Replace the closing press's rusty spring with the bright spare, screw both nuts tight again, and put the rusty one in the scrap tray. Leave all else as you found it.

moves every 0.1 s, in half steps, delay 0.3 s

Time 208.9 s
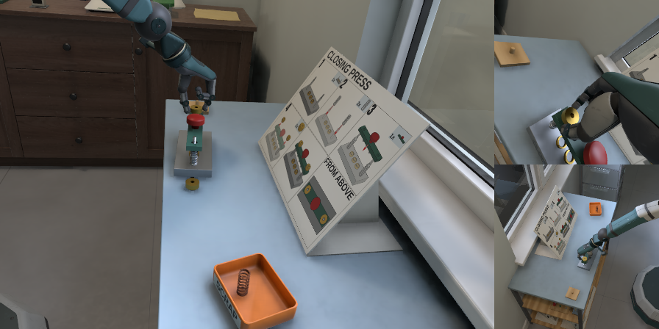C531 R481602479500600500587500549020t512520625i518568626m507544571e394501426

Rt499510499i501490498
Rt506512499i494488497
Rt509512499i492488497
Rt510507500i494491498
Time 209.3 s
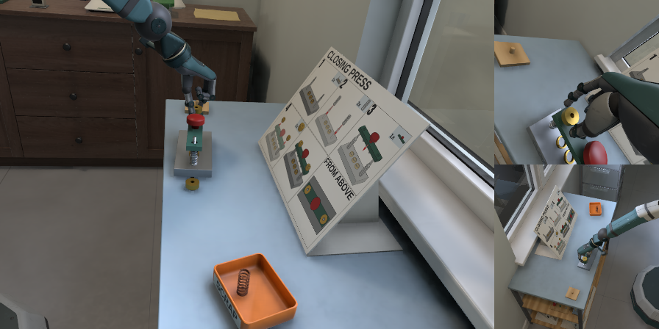C531 R481602479500600500587500549009t498528624i532561625m507544571e394501426

Rt510507500i494492497
Rt511506499i494492496
Rt512507498i493492496
Rt513508498i493492496
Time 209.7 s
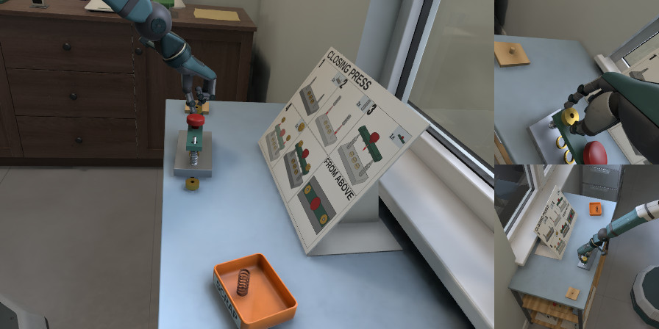C531 R481602479500600500587500549005t501531624i529558626m507544571e394501426

Rt513509497i493491496
Rt512510497i493490496
Rt511511497i494489496
Rt510512497
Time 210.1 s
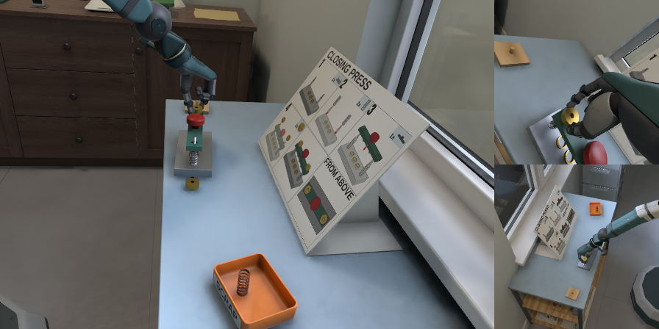C531 R481602479500600500587500549011t506527624i524562626m507544571e394501426

Rt504499500i498502500
Rt502496500i500505500
Rt500496500i501504500
Rt495498500i506502500
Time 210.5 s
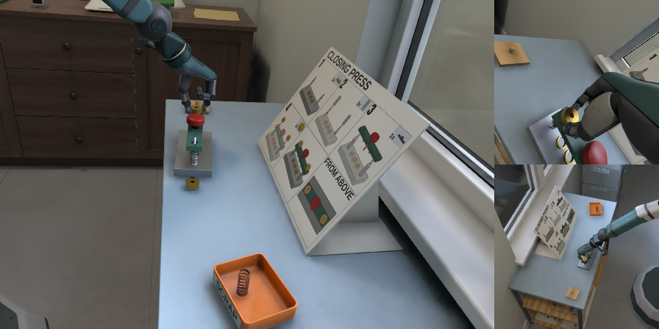C531 R481602479500600500587500549015t515524624i515564625m507544571e394501426

Rt488502500i512498500
Rt484506500i515494500
Rt487508500i511492500
Rt495509499i504491499
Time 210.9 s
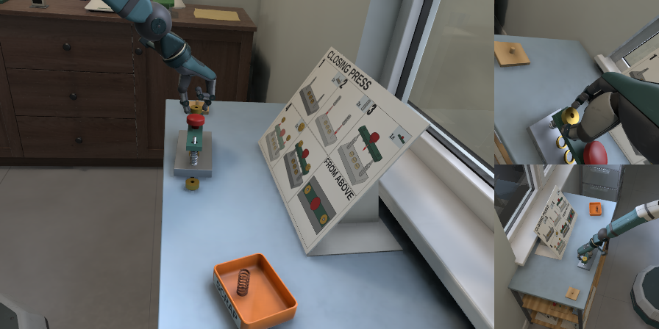C531 R481602479500600500587500549020t512521624i519568625m507544571e394501426

Rt504511499i497489498
Rt509512499i493488497
Rt510507500
Rt510507500i494492497
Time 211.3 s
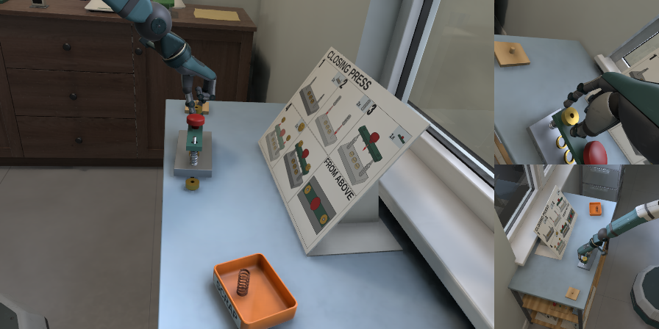C531 R481602479500600500587500549007t499529624i531559625m507544571e394501426

Rt510507499i494492496
Rt511507498i493492496
Rt512507498i493492496
Rt513508498i493491496
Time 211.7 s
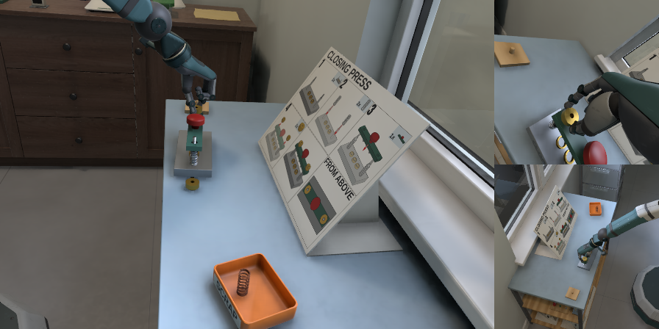C531 R481602479500600500587500549006t502530624i529558626m507544571e394501426

Rt512509497i493491496
Rt512511497i494490496
hold
Rt505499500i497501500
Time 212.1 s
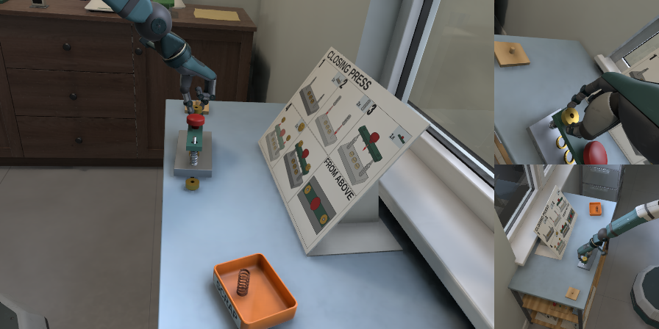C531 R481602479500600500587500549012t507526624i522562626m507544571e394501426

Rt503497500i498503500
Rt502496500i499504500
R500500500t498497500i503503500
Rt491500500i510500500
